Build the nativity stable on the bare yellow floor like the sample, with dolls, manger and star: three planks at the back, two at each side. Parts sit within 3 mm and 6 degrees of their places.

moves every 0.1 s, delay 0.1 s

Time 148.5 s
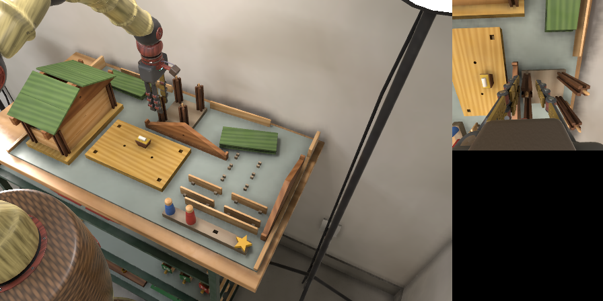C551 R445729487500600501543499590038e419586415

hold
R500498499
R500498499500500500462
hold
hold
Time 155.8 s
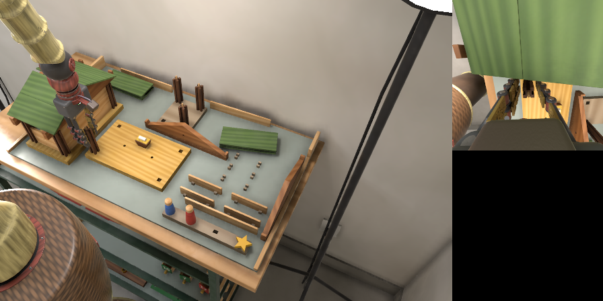C551 R393728448501600502544498590038e391566400

R502459498500501500500
R506456501500504500500
R512461503499507501500
R522473508499513501500
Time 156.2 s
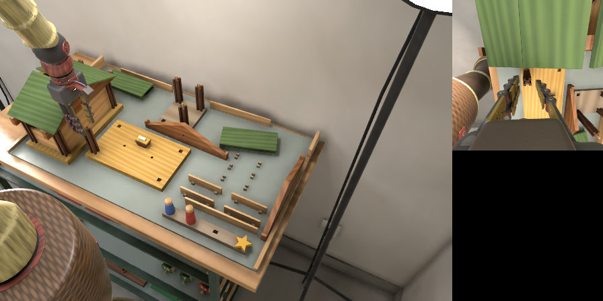C551 R394714448501600503546497589038e391557390

R532484512499519500500
R540493515499525500500
R545496516500528500500
R547498516500529500500
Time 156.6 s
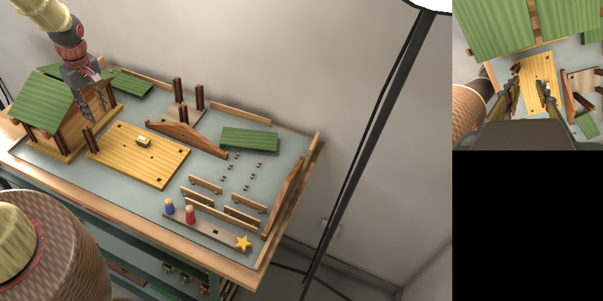C551 R406706453500600501567499574038e396555389

R547497516500529499500
R546496517500529499500
R546497516500529499500
R547497517500530499500
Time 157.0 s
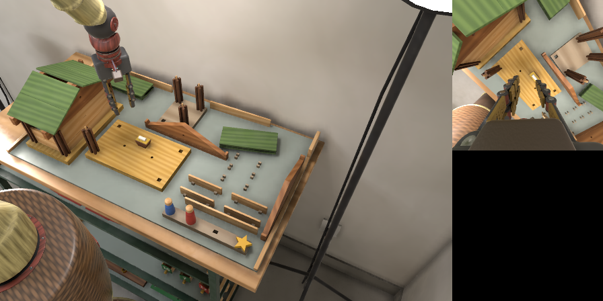C551 R426705461500600501591500541038e406558393

R547498517501529500500
R547499517501529500500
R546501516500528499500
R542506515500526499500
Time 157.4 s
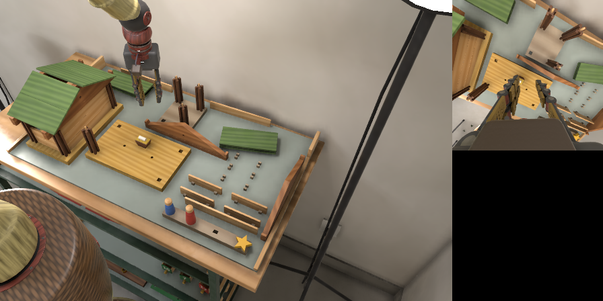C551 R445705468499600500600501500038e416564398

R536511512501523499500
R530513510501519499500
R523512507501515499500
R515509504501510500500
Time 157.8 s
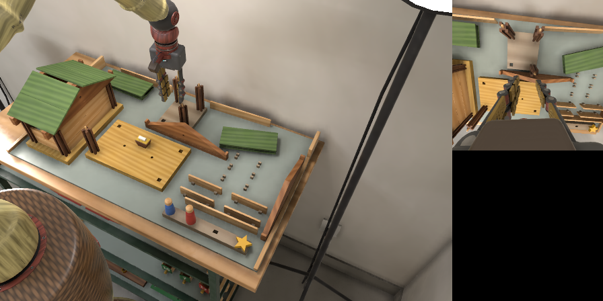C551 R461710475500600500594500466038e425572403

R509505502501506500500
R504501500
R501498499500501499500
R500498499
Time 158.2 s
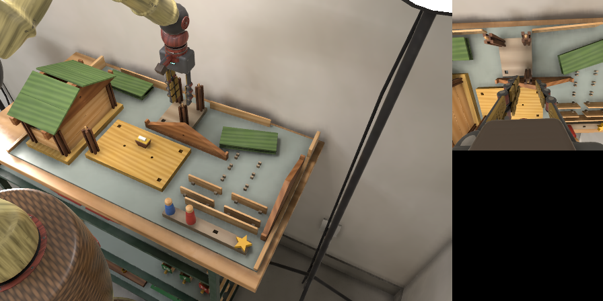C551 R466713476499600501590501456038e428576405

R500498499
R500499499
R501504498
R501511498
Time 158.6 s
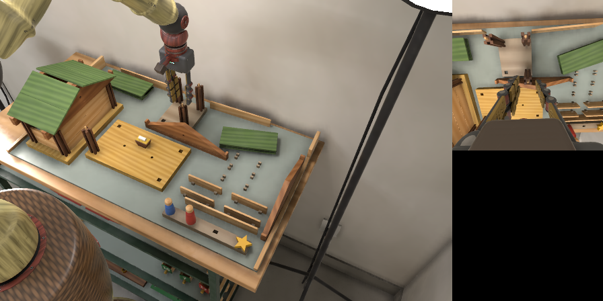C551 R466713477500600500590500456038e428576405

R501519498
R500523498
R499525498
R499524498501500499500
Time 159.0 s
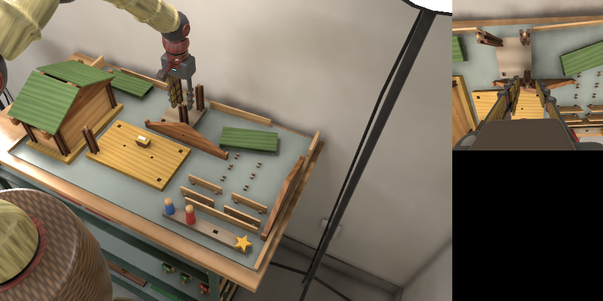C551 R466720476500600500590500456038e429580407

R500518498
R500511499
R500504499
hold
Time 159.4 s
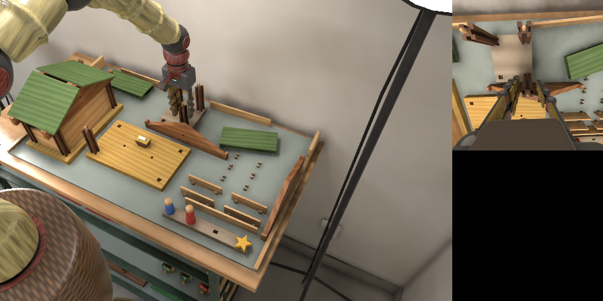C551 R466729477501600501590500456038e431585410

hold
R500498498500500500462
hold
hold
hold
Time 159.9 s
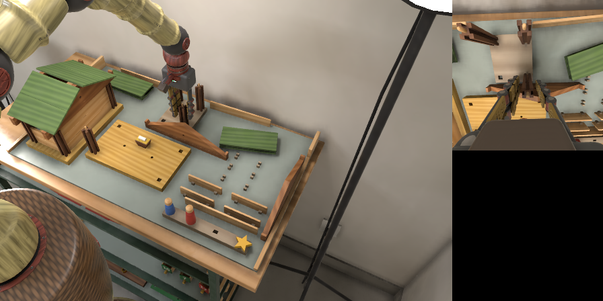C551 R466729476501600501590500456038e431586410

hold
hold
hold
hold
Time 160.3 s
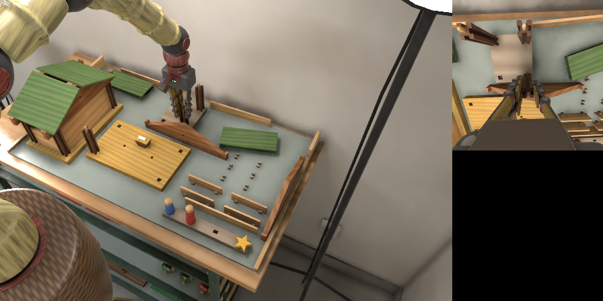C551 R466729476501600501590500456021e431586410

R500497499
R500491499
R500482499
R501467498
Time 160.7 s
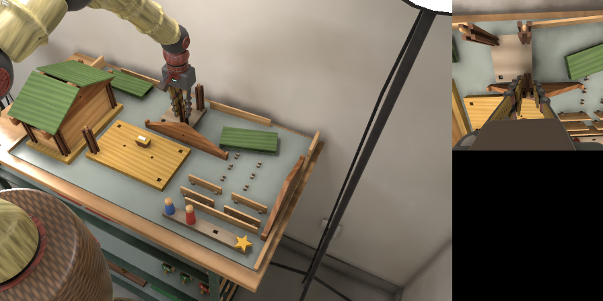C551 R466728477501600501590500456021e430585410

R500456497
R499449494
R497452488
R494464476
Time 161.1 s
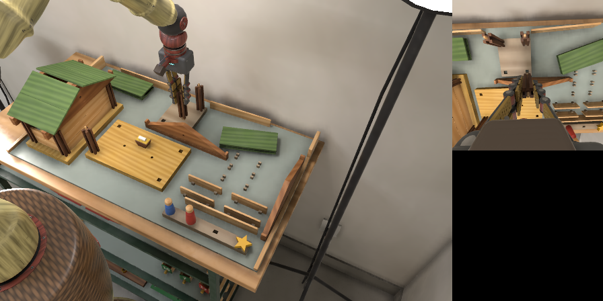C551 R466710475501600501590500456021e427575404

R490477463
R486489451
R484495444
R483500440499500501500
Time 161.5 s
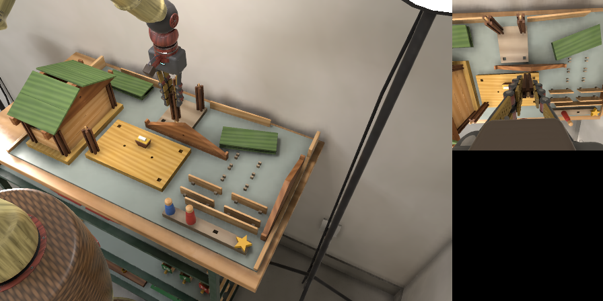C551 R461702459501600502590500456021e423563393

R483501440
R484505443
R484510447
R487520455
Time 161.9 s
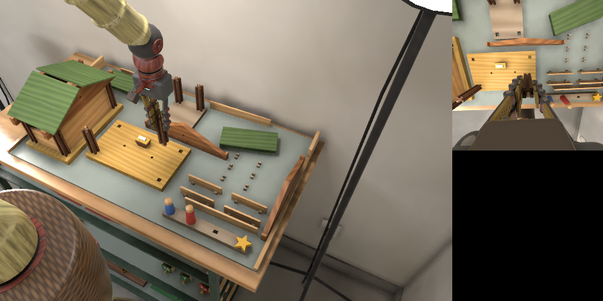C551 R454704436501600501590500456021e419555380

R490530464
R493535474
R495532482
R497522490
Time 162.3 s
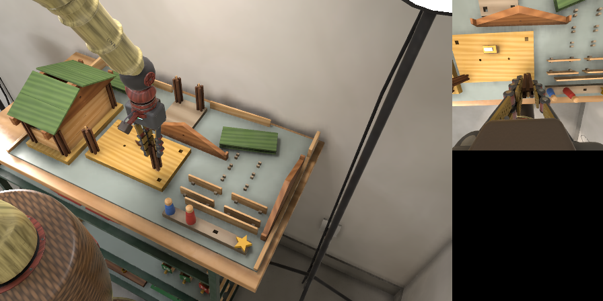C551 R451717423500600500590500456021e420557378

R499512495
R500504498
hold
hold
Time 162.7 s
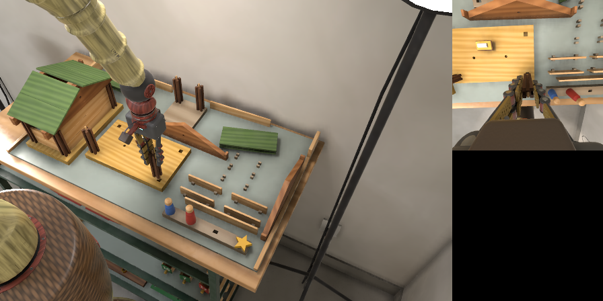C551 R450723421500600500590500456021e423561381

hold
R500501499
R500503499501499499500
R500504499
R500502498
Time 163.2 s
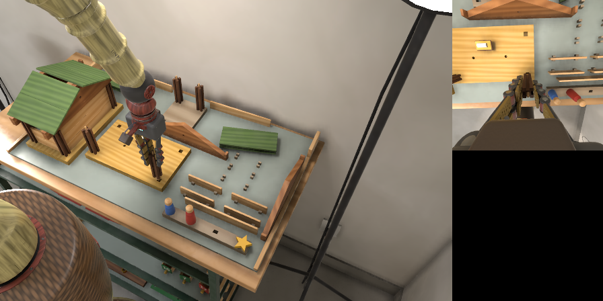C551 R450724421501600501590500456021e423561382

hold
hold
hold
R500499499500501500500
hold
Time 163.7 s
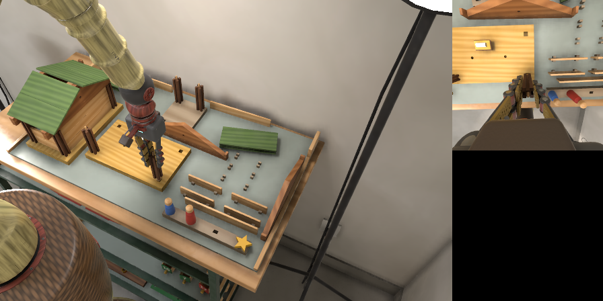C551 R450724421501600501590499457021e423562382

R500501499
R500502499
R500503498
R500503498
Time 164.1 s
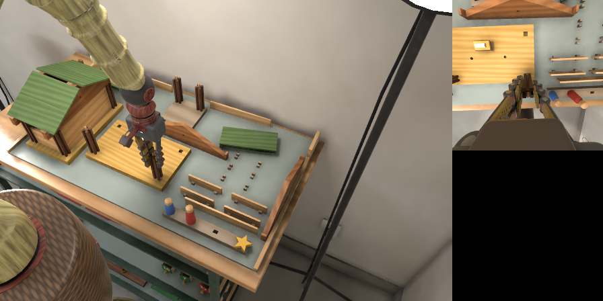C551 R450725421501600501590499456021e424562383

R500503498
R500503498
R500504499
R500504499
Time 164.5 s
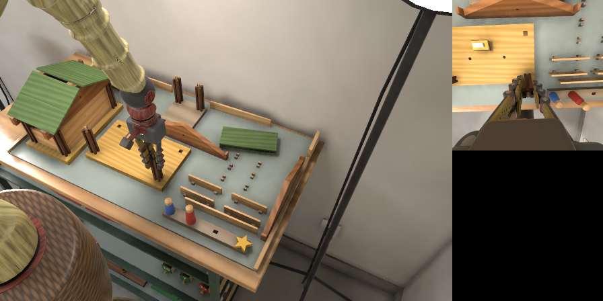C551 R450727421501600501590499456021e424564384

R500503499499500500500
hold
R500498498500500500500
R500498498
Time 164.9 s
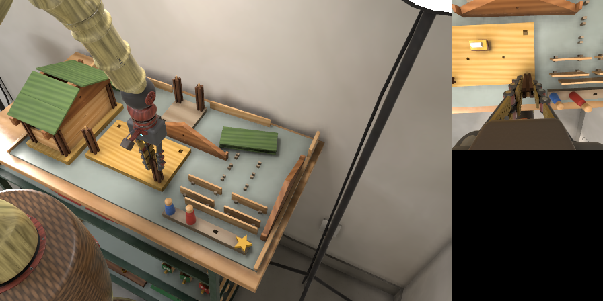C551 R450729421501600500590499456021e425565385

hold
hold
hold
hold
R500499499500500500517
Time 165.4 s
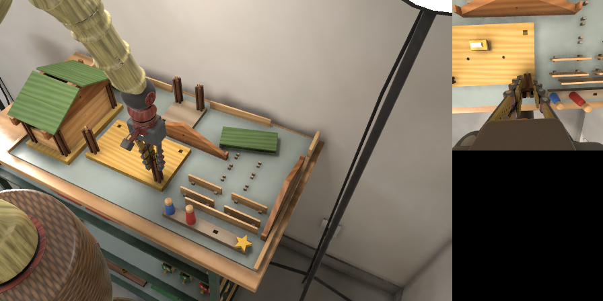C551 R450729421502600501590499456021e425565385

hold
hold
hold
R500498498
hold
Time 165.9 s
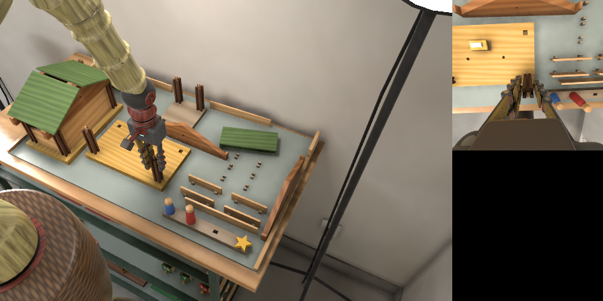C551 R450729421501600501590499456031e425565385

hold
hold
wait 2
R500491499
R500482499
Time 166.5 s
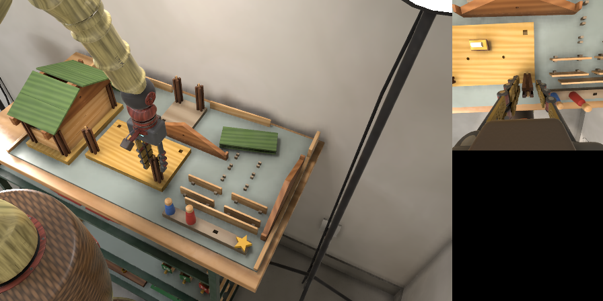C551 R450729421501600501590499456038e425565385

R501467500
R500457502
R501455512
R502462524
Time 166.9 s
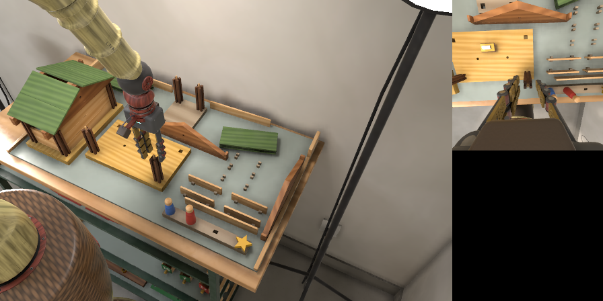C551 R450715422502600501590499456038e420557378

R504476540
R506488552
R506497559
R505499561
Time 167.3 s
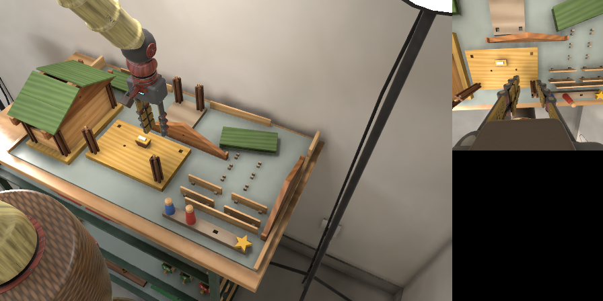C551 R452706440501600500590499456038e418555381

R505499560
R505498560
R505498560
R505499561
